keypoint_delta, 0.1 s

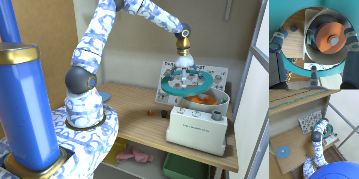R 260 311 837, 18 98 12, 69 -4 -72, 142, tips 0 -79 147, 75 42 145, -74 42 145. Base. Camera 569, 0 39 92, 100 0 0

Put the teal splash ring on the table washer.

R570505485475500483480507487t500495498i509504495m490504494 B500500500
